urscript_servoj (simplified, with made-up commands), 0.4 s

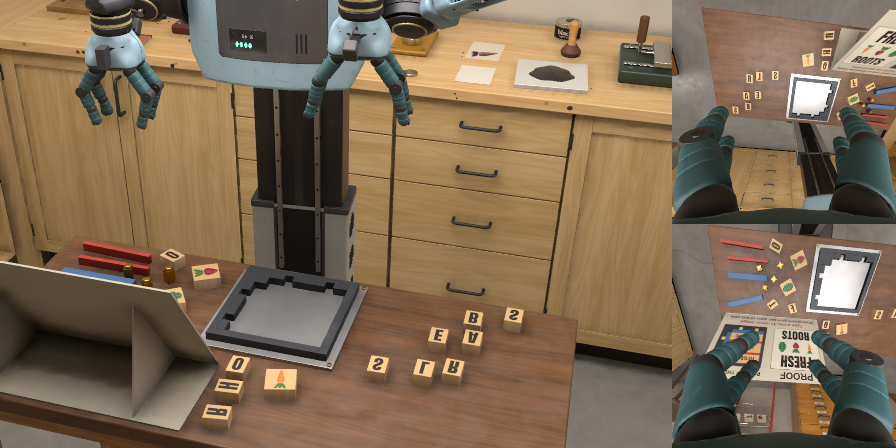R joints -32 134 50 123 -55 78 149, 373 -174 412, 0 0 -100, 0 100 0, 54, tips 19 -33 131, 19 37 131, -19 37 131, -19 -37 131. L joints 132 51 -108 107 -61 97 -36, 420 203 474, 0 0 -100, 0 -100 0, 112, tips 19 66 131, 19 -66 131, -19 -66 131, -19 66 131. Torso joints 911. Base. Camera 1584 391 991, -84 -16 -51, -19 98 0
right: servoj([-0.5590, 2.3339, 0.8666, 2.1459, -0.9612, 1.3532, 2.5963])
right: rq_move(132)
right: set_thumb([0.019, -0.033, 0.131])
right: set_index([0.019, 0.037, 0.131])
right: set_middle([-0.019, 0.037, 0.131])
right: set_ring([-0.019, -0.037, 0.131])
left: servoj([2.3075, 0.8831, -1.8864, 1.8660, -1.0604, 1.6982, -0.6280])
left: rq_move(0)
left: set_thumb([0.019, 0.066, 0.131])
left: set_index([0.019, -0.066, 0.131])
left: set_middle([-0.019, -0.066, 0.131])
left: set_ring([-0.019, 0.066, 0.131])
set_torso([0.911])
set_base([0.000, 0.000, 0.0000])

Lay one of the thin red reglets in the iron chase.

right: servoj([-0.5527, 2.3293, 0.8666, 2.1530, -0.9591, 1.3558, 2.5990])
right: rq_move(207)
right: set_thumb([0.019, -0.020, 0.131])
right: set_index([0.019, 0.017, 0.132])
right: set_middle([-0.019, 0.017, 0.132])
right: set_ring([-0.019, -0.017, 0.132])
